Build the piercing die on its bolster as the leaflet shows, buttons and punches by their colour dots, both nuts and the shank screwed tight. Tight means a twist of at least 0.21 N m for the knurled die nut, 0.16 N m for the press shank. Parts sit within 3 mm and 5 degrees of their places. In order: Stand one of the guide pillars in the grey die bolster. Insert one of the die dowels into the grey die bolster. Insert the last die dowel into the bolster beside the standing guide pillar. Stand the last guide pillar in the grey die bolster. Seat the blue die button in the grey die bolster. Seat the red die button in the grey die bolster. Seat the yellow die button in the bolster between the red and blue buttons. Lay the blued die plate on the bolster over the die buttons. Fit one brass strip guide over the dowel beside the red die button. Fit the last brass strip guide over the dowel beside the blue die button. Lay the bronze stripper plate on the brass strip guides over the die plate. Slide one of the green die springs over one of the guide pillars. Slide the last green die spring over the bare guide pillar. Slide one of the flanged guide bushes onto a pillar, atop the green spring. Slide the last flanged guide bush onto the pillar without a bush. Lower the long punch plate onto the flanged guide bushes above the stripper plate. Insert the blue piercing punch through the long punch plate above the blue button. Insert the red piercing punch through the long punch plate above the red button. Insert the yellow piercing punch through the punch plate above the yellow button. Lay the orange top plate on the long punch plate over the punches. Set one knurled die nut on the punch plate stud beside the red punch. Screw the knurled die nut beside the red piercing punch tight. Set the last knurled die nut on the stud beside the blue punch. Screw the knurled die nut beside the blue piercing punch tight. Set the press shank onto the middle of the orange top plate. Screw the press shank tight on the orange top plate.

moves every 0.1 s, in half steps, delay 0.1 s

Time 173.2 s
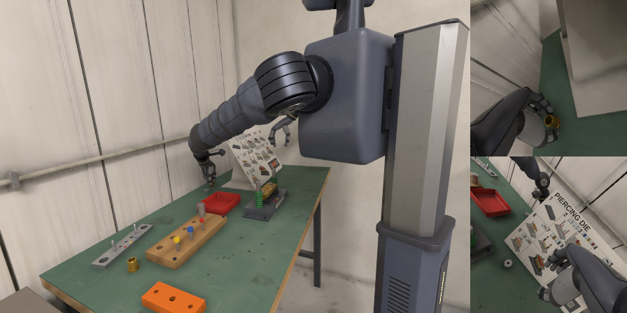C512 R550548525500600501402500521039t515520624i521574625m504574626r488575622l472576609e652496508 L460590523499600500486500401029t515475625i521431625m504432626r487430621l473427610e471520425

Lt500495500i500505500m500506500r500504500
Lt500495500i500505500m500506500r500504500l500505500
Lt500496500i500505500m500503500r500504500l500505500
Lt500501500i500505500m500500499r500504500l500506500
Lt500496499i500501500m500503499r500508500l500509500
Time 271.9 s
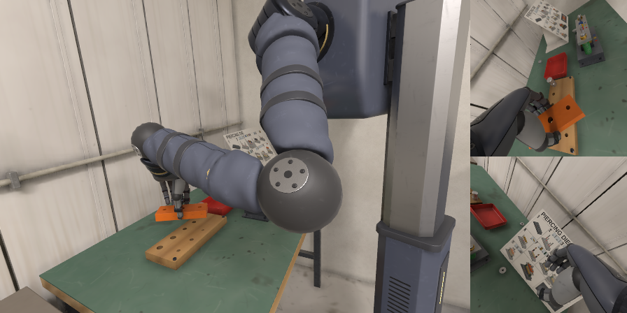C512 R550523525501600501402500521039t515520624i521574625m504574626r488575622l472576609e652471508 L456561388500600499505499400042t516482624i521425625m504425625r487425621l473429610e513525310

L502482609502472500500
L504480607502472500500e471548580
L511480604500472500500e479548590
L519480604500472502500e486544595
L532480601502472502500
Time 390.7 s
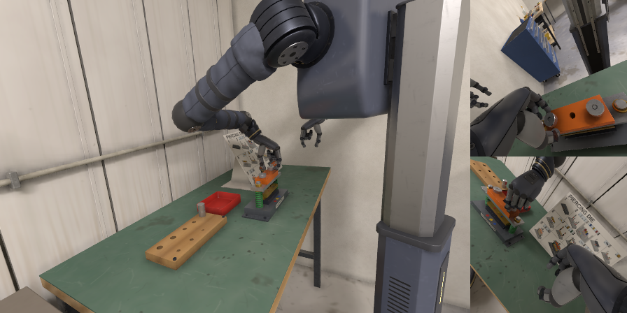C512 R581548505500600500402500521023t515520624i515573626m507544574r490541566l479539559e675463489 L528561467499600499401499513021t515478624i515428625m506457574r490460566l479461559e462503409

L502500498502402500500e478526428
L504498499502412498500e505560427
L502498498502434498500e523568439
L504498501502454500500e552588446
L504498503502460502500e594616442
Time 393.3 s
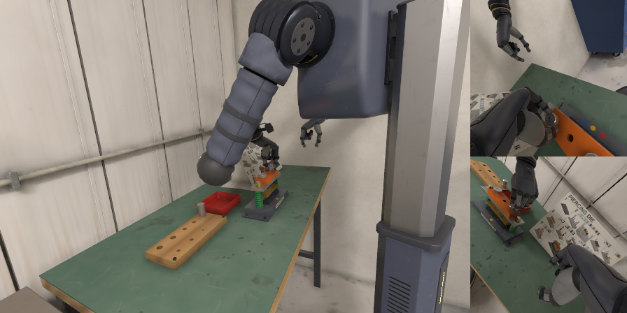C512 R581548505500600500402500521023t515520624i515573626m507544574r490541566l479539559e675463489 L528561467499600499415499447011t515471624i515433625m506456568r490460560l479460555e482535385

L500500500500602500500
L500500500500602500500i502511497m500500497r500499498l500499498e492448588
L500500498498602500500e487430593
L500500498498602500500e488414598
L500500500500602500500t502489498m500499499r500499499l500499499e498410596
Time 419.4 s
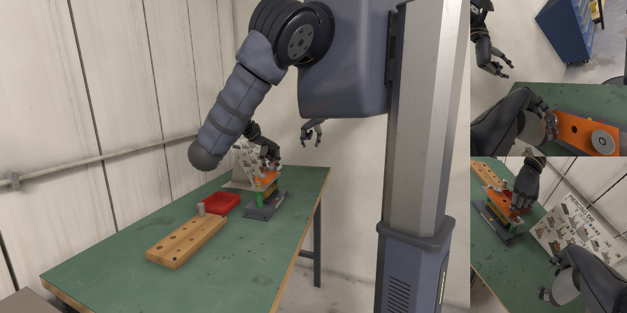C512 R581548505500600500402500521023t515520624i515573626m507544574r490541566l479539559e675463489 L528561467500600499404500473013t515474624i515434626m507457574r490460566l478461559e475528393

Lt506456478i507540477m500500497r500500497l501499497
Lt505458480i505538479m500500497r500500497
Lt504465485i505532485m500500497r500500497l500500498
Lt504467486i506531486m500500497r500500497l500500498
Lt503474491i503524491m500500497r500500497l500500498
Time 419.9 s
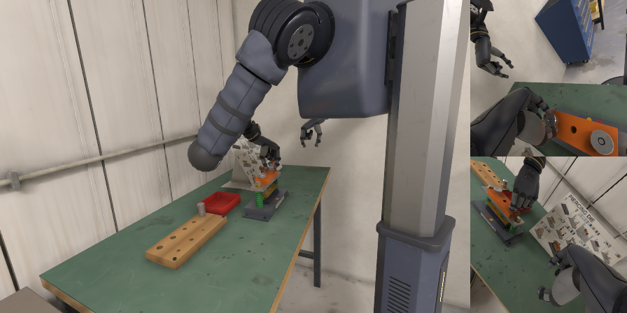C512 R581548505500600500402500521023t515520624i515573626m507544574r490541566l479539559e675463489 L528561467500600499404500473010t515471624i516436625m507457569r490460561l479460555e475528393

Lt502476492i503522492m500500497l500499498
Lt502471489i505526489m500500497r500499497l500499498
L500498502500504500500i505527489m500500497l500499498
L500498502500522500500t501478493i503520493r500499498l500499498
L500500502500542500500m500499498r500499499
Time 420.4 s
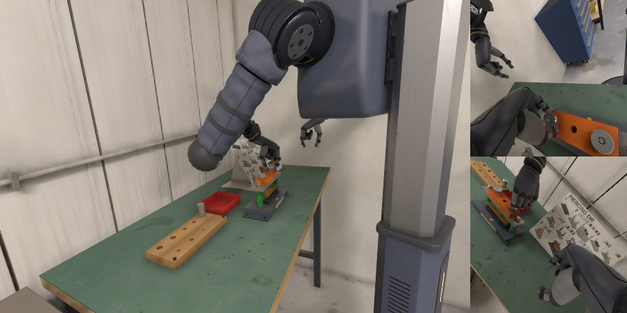C512 R581548505500600500402500521023t515520624i515573626m507544574r490541566l479539559e675463489 L528561467500600499404500474011t516472624i515435626m507456565r490459557l478459552e475528394

L500500502500552500500t502474491i505525490
L500498500500552500500t501479493i503521492m500499499r499499499
L500498500500532500500t501476492i502524491r499499499
Lt501475491i501524490
Lt502470488i505528488r500499500
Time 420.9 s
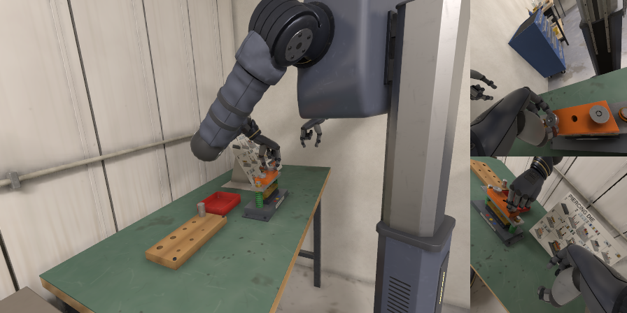C512 R581548505500600500402500521023t515520624i515573626m507544574r490541566l479539559e675463489 L528561467500600499401500513011t516472624i515435625m507455562r490458556l478458551e475523403

Lt502466486i506532485
Lt503466485i506533484
Lt503465485i505534484
L500498500500510500500t503463483i506536482
L500500500500526500500t504459480i508539479
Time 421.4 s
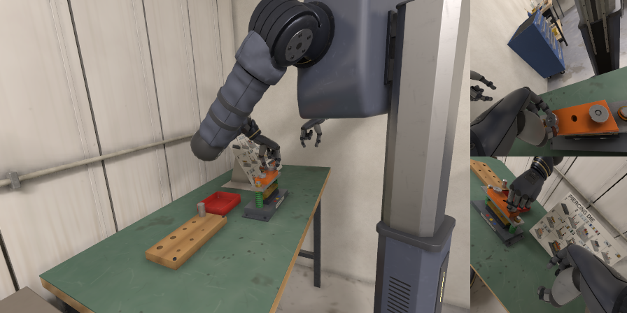C512 R581548505500600500402500521023t515520624i515573626m507544574r490541566l479539559e675463489 L528561467499600499401500513011t516471624i515436625m507455562r490457556l478458551e475523403

L500500500500528500500t504457477i509541476
Lt504457478
L500498500500504500500
hold
hold
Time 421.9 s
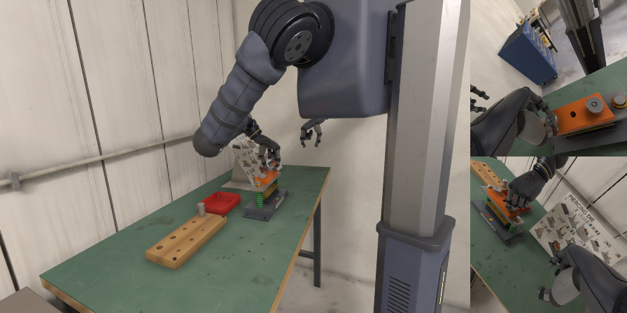C512 R581548505500600500402500521023t515520624i515573626m507544574r490541566l479539559e675463489 L528561467499600499404500528010t517470624i515435625m507455562r490457556l478458551e476521407

hold
hold
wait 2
L502496500500518500500t502458478i509542476e498484518
L502496500500532500500
L502498500500524500500e499480524
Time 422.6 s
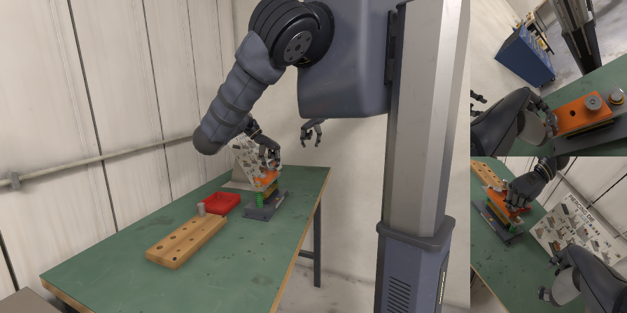C512 R581548505500600500402500521023t515520624i515573626m507544574r490541566l479539559e675463489 L528561467499600499406500533010t517470624i515435625m507455562r490457556l478458551e476520408

hold
hold
hold
L502498500500518500500e496480520
L500498500500532500500
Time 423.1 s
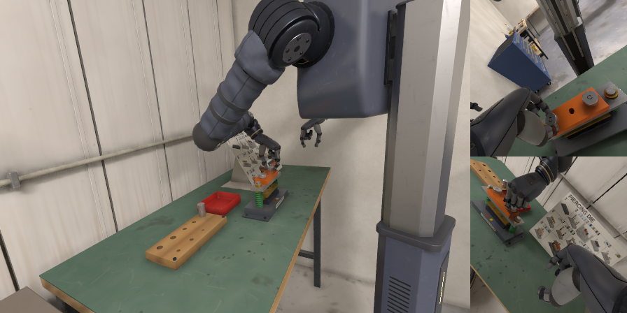C512 R581548505500600500402500521023t515520624i515573626m507544574r490541566l479539559e675463489 L528561467499600499410500543010t517470624i515435625m507455562r490457556l478458551e476518411

L500496500500524500500
Lt501459479
hold
hold
L502498498500518500500e496472522
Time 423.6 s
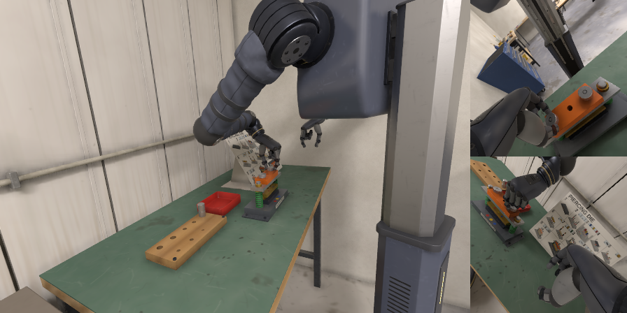C512 R581548505500600500402500521023t515520624i515573626m507544574r490541566l479539559e675463489 L528561468499600499417500556010t517470624i515435625m507455562r490457556l478458551e476514415

L502498498500532500500
L500498500500524500500
hold
hold
L500498498500518502500e504482519
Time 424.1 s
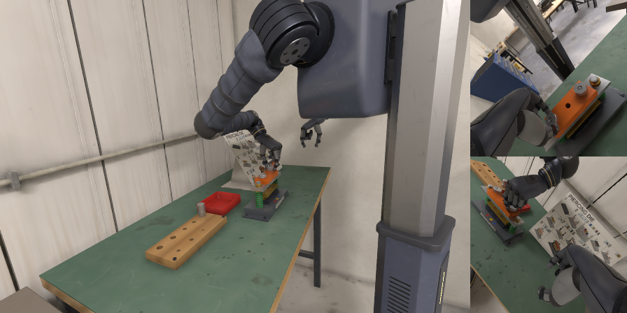C512 R581548505500600500402500521023t515520624i515573626m507544574r490541566l479539559e675463489 L528561468499600499427500568010t518470624i515435625m507455562r490457556l478458551e476510419

L500498500500534502500t499459479i509543475e506464532
L500498500500526500500
hold
hold
hold
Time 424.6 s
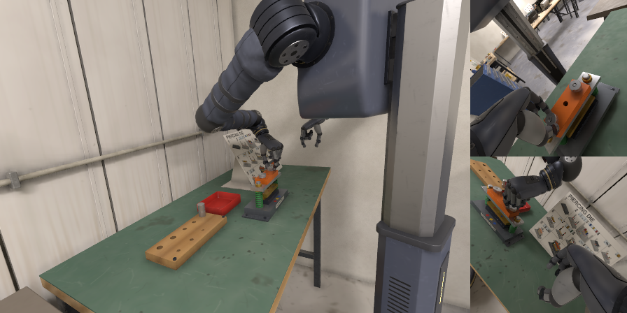C512 R581548505500600500402500521023t515520624i515573626m507544574r490541566l479539559e675463489 L528561468499600499439500579010t518469624i515435625m507455562r490457556l478458551e477506423

L500498498500518500500e505484515
L502498498500534502500e510468529
L500498500500526502500
Lt497460479
hold
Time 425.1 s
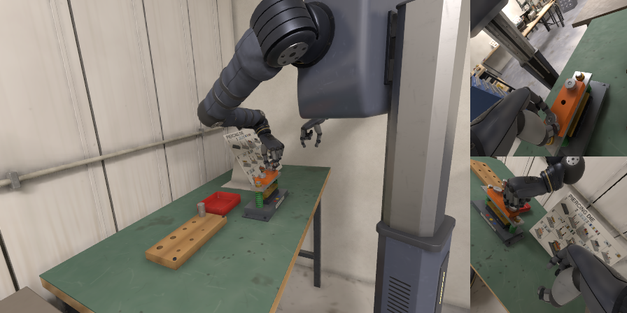C512 R581548505500600500402500521023t515520624i515573626m507544574r490541566l479539559e675463489 L528561468499600499452500588009t520469624i515434625m507455562r490457556l478458551e478502427

Lt495460479i509544474
L500498498
hold
L500498498500508500500
L500498498500518500500t494461479
L500498498500520500500
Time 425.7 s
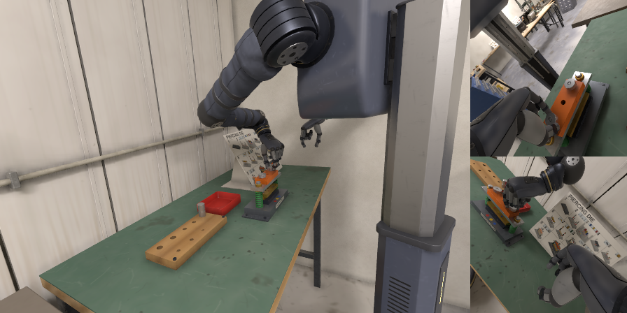C512 R581548505500600500402500521023t515520624i515573626m507544574r490541566l479539559e675463489 L528561468499600499453500588009t519469624i515434625m507455562r490457556l478458551e479502427

L500498500500512500500
hold
hold
L500498498500514500500e503480513
L500498498500524500500t493461480i508545473e506470520
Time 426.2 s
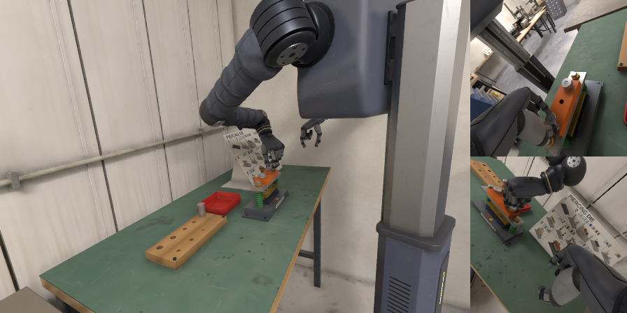C512 R581548505500600500402500521023t515520624i515573626m507544574r490541566l479539559e675463489 L528561468499600499461500592009t519469624i515434625m507455562r490457556l478458551e480501429

L500498498500518500500
hold
L506498501
Lt512463480i505533481
Lt511470483i500500504
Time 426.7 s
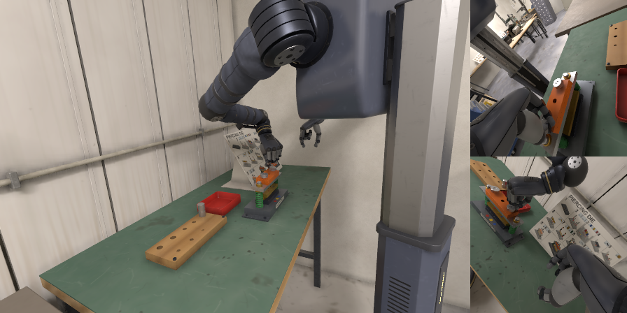C512 R580548505500600500402500521023t515520624i515573626m507544574r490541566l479539559e675463489 L526561468498600500470499596000t508459620i520463613m507455562r490457556l478458551e481497431

Lt510473485i499498506
Li499500502
Lt508473484i501503499
hold
hold
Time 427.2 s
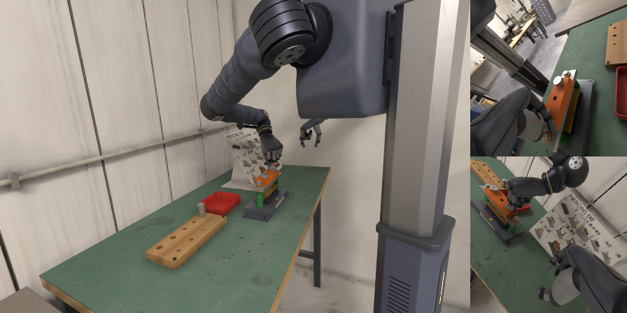C512 R581548505500600500402500521023t515520624i515573626m507544574r490541566l479539559e675463489 L527561469499600500471499596000t512453619i521472610m507455562r490457556l478458551e481497432

L509498488t507477487i500499501m500499499r500499498l500499499
L507496487t505484491i499493506m500499498l500499498
Lt504491495i498487509m500499497r500499498
Lt503498499i497482511r500499498l500499498
L508498489t503505502i497477513m500499498r500499498
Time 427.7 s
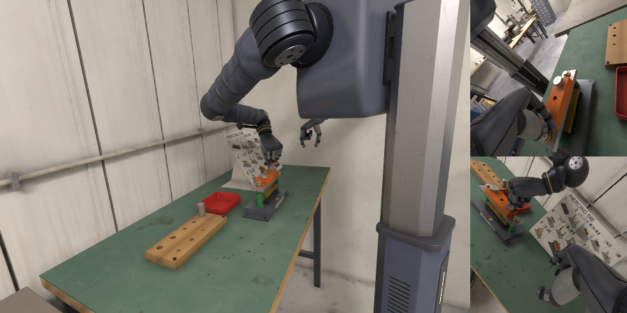C512 R581548505500600500402500521023t515520624i515573626m507544574r490541566l479539559e675463489 L527561469499600500471500596000t512453620i521470612m507454560r490456554l478457549e481497432

Lt504493497i500487508m500500502r500500501l500500501
L503498496500500500500t506479488i503501499m500501504r500501503l501502503
Lt507470481i505510491
hold
Lt507472483i505508494r499500500
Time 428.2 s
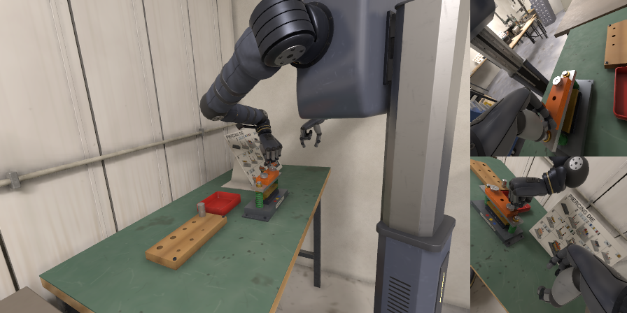C512 R581548505500600500402500521023t515520624i515573626m507544574r490541566l479539559e675463489 L526561469498600500471499596000t510452619i521469613m507455563r490457556l478458551e481496432

hold
Lt505479489i504502499m500499498r500499498l500499498
Lt504486494i502497502m500499497
Lt503494498i502490506r500499498
Lt502501501i501485508m500499498r500499498l500499498
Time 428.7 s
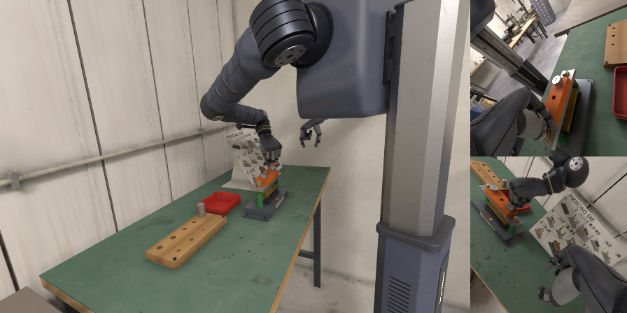C512 R581548506500600500402500521023t515520624i515573626m507544574r490541566l479539559e675463489 L526561470498600500471499596000t510450619i521469613m507454561r490457555l478458550e481496432

Lt501498500i502488507m500500499l500499499
L508490493t503482491i505503498m500501502r500500501l501500502
L505482495t505470480i508517487r500501502l501501503
L505476495i509518486m500501503
L504478493t506477486i508512492m500500501r499500500l500501500e491482502
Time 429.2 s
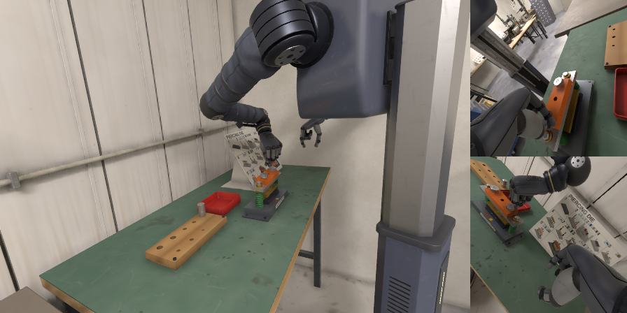C512 R581548505500600500402500521023t515520624i515573626m507544574r490541566l479539559e675463489 L526559469499600500471500596000t508449619i520465615m507455561r490457555l478458550e481496432

L500478498t504493498i505500501m500500499r499499498l500499498e492474507
L498480500t501518511i501477514m499503513r500503511l501503509e493476505
L500486500t501518509e495486503
Lt500516507i503481510r500502510
L500500500t501505502i503490503r500500502
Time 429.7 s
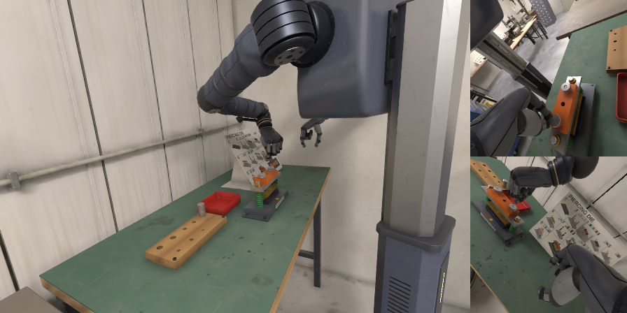C512 R581548505500600500402500521023t515520624i515573626m507544574r490541566l479539559e675463489 L527553468499600500471500596000t508452622i520456622m506457570r490460563l479461557e479490433

Lt502493498i501504498m500500499r500499498l500500499
Lt505474488i502521488m500500497r500500497l500500497
Lt508462476i504534477r500500497l501500497
Li508529479m501500497r500500497l501499497
Lt507481489i506512492m501500497r500500497
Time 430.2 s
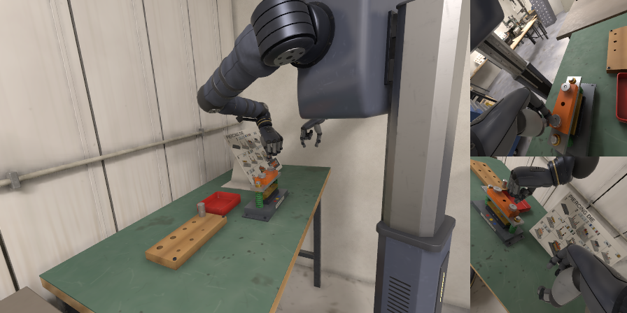C512 R581548505500600500402500521023t515520624i515573626m507544574r490541566l479539559e675463489 L527553469499600500471500596000t508446619i519462617m506456571r490460563l479461557e479490433

Lt505493497i502498502m500500497r500500497l500500498
L498502500t504501501i502490506m500500497r500500497l500500498
Lt503508503i501484508m500500497l500500498
L500500500t502513506i501481509m500500497r500499497l500499498
Lt498513505i501484507m500500499r500500498l500500499
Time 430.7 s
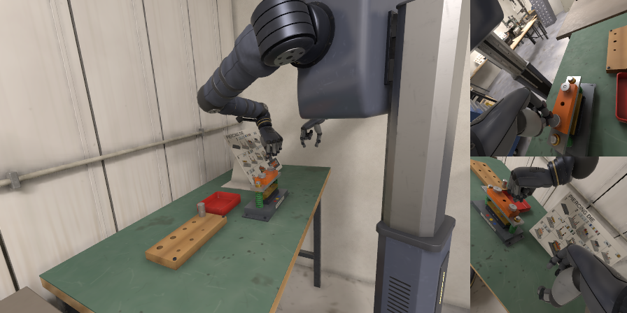C512 R581548505500600500402500521023t515520624i515573626m507544574r490541566l479539559e675463489 L527554469499600500471500596000t510445618i520461618m506453568r490460559l479460554e479491433

Lt498519505i500484504m500501502r500500502l501500502
Lt500525503i498479502m500503506r500501506l500501504
Lt503524502i499480501m500502506
Lt504515500i499487500m500502505
Li499495500r500500502l500500502
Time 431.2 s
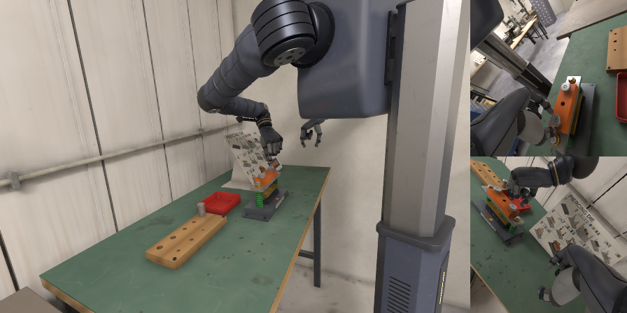C512 R581548505500600500402500521023t515520624i515573626m507544574r490541566l479539559e675463489 L527553469499600500471500596016t509474625i520431626m506456572r490460563l478461556e479491433

Lt502501500i498499500r500500502
Lt502500500i498500500
Li498501500r500500502l501500502
Li497501500r500499501
hold
Lt501500500
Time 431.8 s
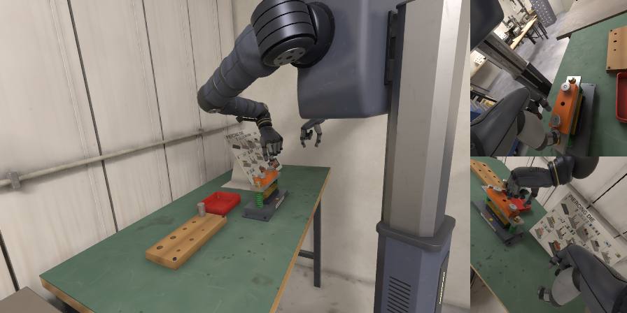C512 R581548505500600500402500521023t515520624i515573626m507544574r490541566l479539559e675463489 L527553469499600500471500596024t514480624i517426626m506457574r490460566l479461559e479491433

Lt501499500
Lt501497500i499504499
Lt501492499i500508498m500500498r500500499l500500499
L498500500500486500500t501499500i500501500m500499500r499500500l499500500
L500500500500458500500m500500501l500500501
L500500498500438500500r500500501l500500501
L498500500500432500500t500502500
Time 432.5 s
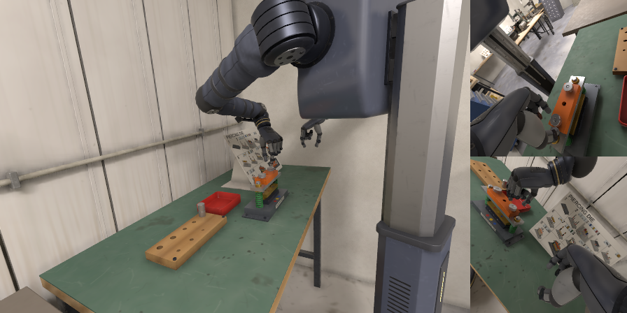C512 R581548505500600500402500521023t515520624i515573626m507544574r490541566l479539559e675463489 L527553469498600500458500591019t515477624i515429625m506456574r490460566l478461559e477491431

L498498500500444500500
L500498500500472498500
L500500500500492498500
hold
hold
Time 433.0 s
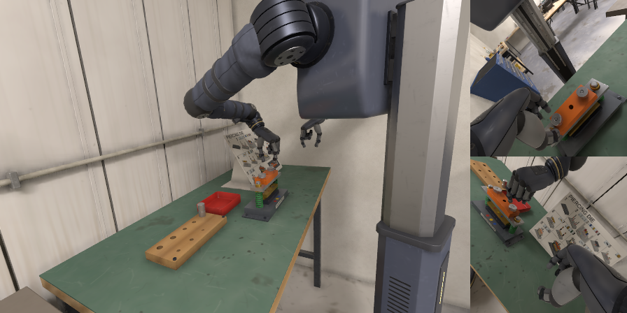C512 R581548505500600500402500521023t515520624i515573626m507544574r490541566l479539559e675463489 L527553469499600499427500568021t515479624i515428626m506457574r490460566l478461560e470494425

hold
hold
hold
hold
hold
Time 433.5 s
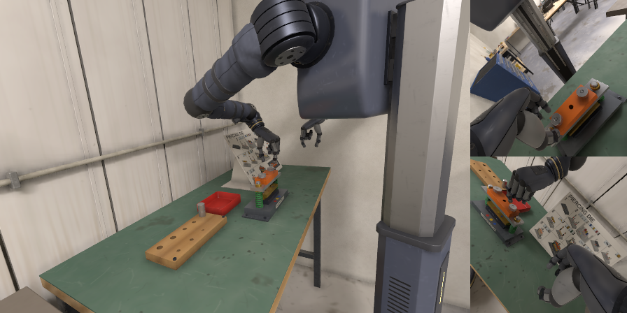C512 R581548505500600500402500521023t515520624i515573626m507544574r490541566l479539559e675463489 L527553469499600499427500568021t515479624i515428626m506457574r490460566l478461560e470494424

L508500493
L513502488
L508510491
L503518496
L500522500
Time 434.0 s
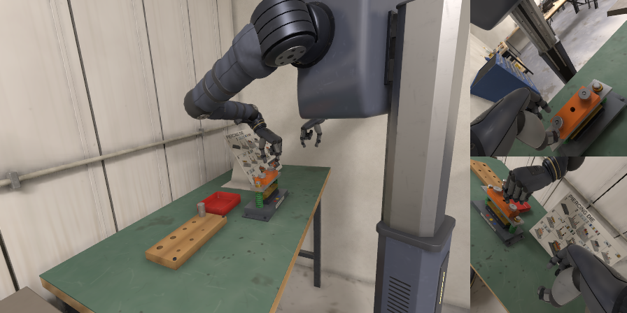C512 R581548505500600500402500521023t515520624i515573626m507544574r490541566l479539559e675463489 L528555467499600499427500568021t515479624i515428626m506457574r490460566l478461560e470494424

L500522500
L500522500
L500520498
L500512498502500500500
hold
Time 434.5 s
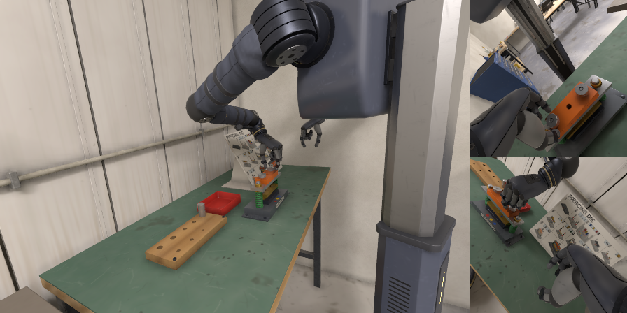C512 R581548505500600500402500521023t515520624i515573626m507544574r490541566l479539559e675463489 L529561467499600499427500568021t515479624i515428626m506457574r490460566l478461560e471497424

hold
hold
L498498502
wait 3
Lt500495500i500505500
hold
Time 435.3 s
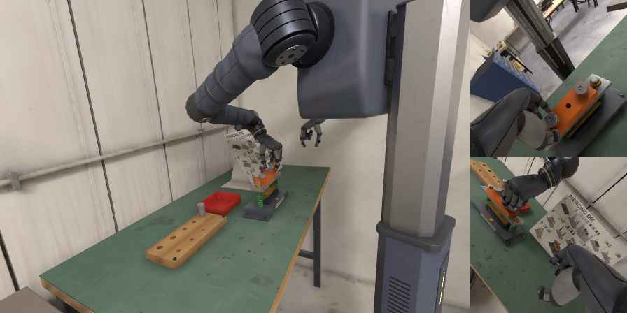C512 R581548505500600500402500521023t515520624i515573626m507544574r490541566l479539559e675463489 L528561467499600500427500568021t515479624i515428626m506457574r490460566l478461560e471497424

Li500506500
Lt500496500i500506500
Li500501499
Lt500501500i500503499
Lt501485495i502518494m500500498r500500498l500500498
Lt503468488i505534486m500500497r500500497l501500497
Lt505458479i509543476m500500497
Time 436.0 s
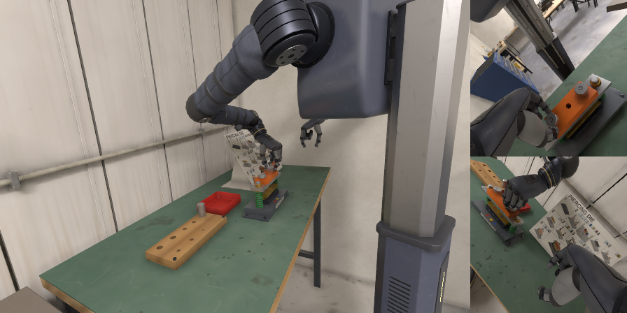C512 R581548505500600500402500521023t515520624i515573626m507544574r490541566l479539559e675463489 L528561467499600500427500568012t515473624i515434625m506457574r490460566l478461560e471497424

L498500500m500500497r500500497l501499497
Li508541477m500500497r500500497
Lt505462482i508539479m500500497r500500497l500500498
Lt504470487i506533485m500500497r500500497l500500498
Lt505466485i507537482m500500497l500500498
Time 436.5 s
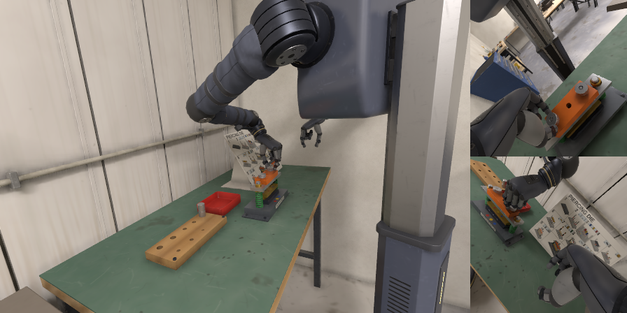C512 R581548505500600500402500521023t515520624i515573626m507544574r490541566l479539559e675463489 L528561467499600500427500568009t515470624i515435625m506457569r490460561l479460555e471497424

Lt506461481i508540478m500500497r500499497l500499498
L496500497500512502500t506459479i508542476m500500497l500499498
L496500497500532502500m500500497r500499498l500499498
L498500498500534500500m500499498r499499498
L498500498500520500500t504460480l500499499
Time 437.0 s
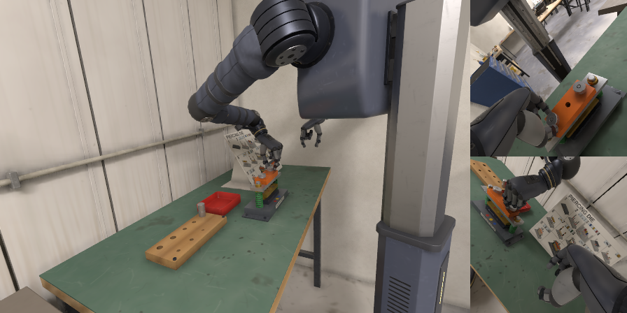C512 R581548505500600500402500521023t515520624i515573626m507544574r490541566l479539559e675463489 L528561468499600500434499575010t516470624i515435625m507457564r490459558l478459552e473497426

hold
Lm500499499r500498499
hold
L495500497500506502500
L496500497500512502500
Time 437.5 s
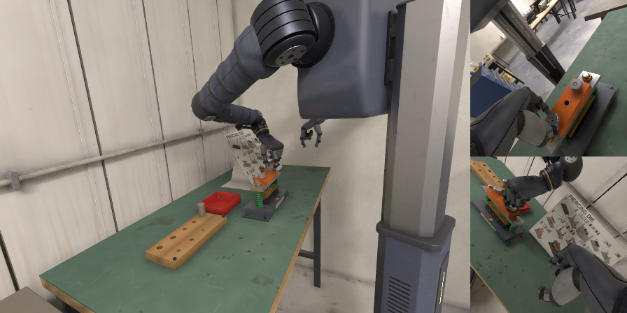C512 R581548505500600500402500521023t515520624i515573626m507544574r490541566l479539559e675463489 L529561468499600500441499580010t519470624i515435625m507455563r490457556l478458551e475496427

L496500497500514500500t500461480
hold
hold
L498500498500508500500
L498500498500514500500
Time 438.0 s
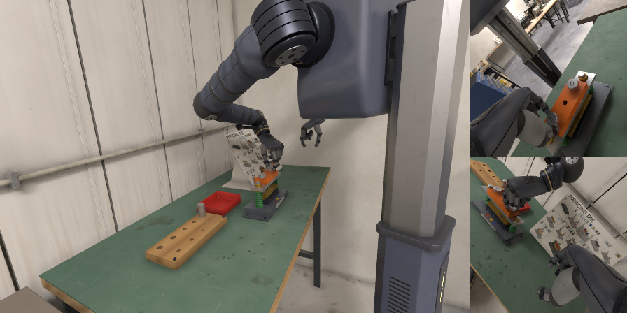C512 R581548505500600500402500521023t515520624i515573626m507544574r490541566l479539559e675463489 L528561467499600500447500585010t518470623i515435625m507455562r490457556l478458551e476496428

L498500498500512502500
hold
hold
L498500500500508500500
L498500500500514500500
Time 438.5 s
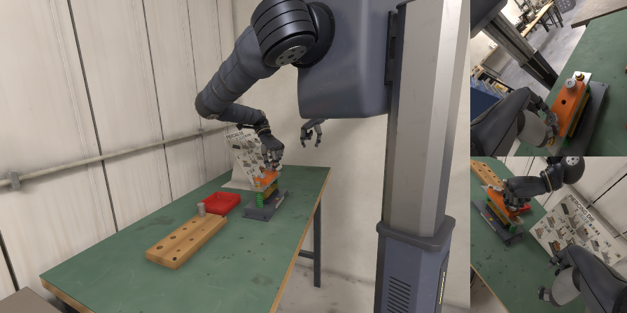C512 R581548505500600500402500521023t515520624i515573626m507544574r490541566l479539559e675463489 L528561467498600500452499588010t518470623i515435625m507455562r490457556l478458551e477495430

L498500500500512500500t499461480i509543475
hold
hold
L498500498500508500500
L498500498500516500500
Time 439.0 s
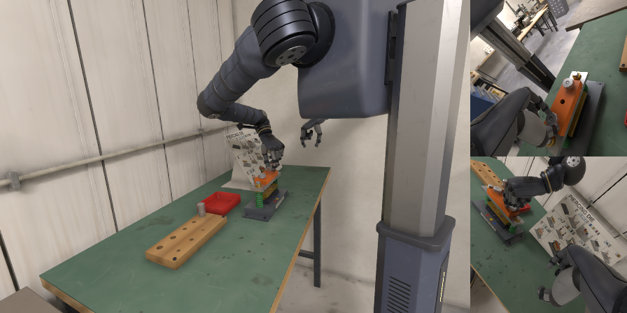C512 R581548505500600500402500521023t515520624i515573626m507544574r490541566l479539559e675463489 L528561467499600499459500591010t519470623i515435625m507455562r490457556l478458551e478495431

Lt497461480
hold
L498500500502502500500
hold
L498500500500504500500
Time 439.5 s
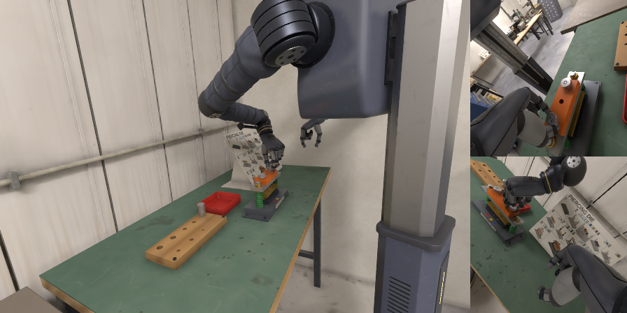C512 R581548505500600500402500521023t515520624i515573626m507544574r490541566l479539559e675463489 L528561467499600500464500593010t519470623i515435625m507455562r490457556l478458551e479494431

L500500500500510500500
L500500500500516500500t496462481i509544475
hold
Lt494462480
hold
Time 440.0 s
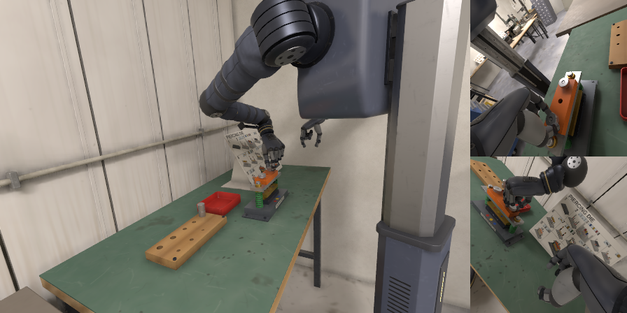C512 R581548505500600500402500521023t515520624i515573626m507544574r490541566l479539559e675463489 L528561467499600500471500596010t520469623i515435625m507455562r490457556l478458551e480494432

hold
Lt496480493i505525491
Lt500501500i500501500
Lt500501500i500499500
Lt500502500i499497500
Lt499503500i499497500
Lt498508500i499493500m500501503r500501502l500501501
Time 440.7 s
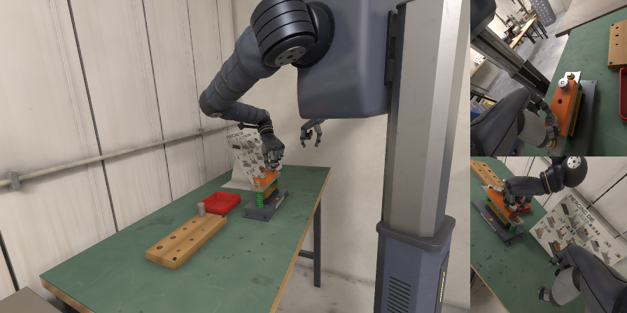C512 R581548505500600500402500521023t515520624i515573626m507544574r490541566l479539559e675463489 L528561467499600500471500596013t520472624i515432626m507455562r490457556l478458551e480494432

Lt496508501m500501506r500504504l501502505
Lt497505501i500498500r500501505l500501503
Lt497502501m500500506r500501503l501502504
Lt498500500m500500506r500499504l501502503
hold
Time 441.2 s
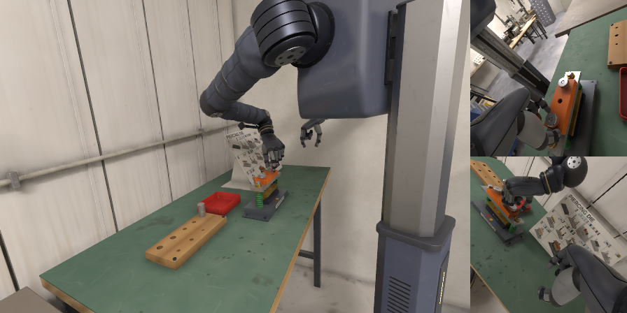C512 R581548505500600500402500521023t515520624i515573626m507544574r490541566l479539559e675463489 L528561467499600500472500596024t517480624i515426626m507456568r490459560l478460555e480494432

Lr500499503l500500502
Lm500500501r500500502
Ll500500501
Lr500501501l500500501
R489500494500498500500t500499501i500501500 L498488500r500501501
R471500482500496500500 L498466500500498500500
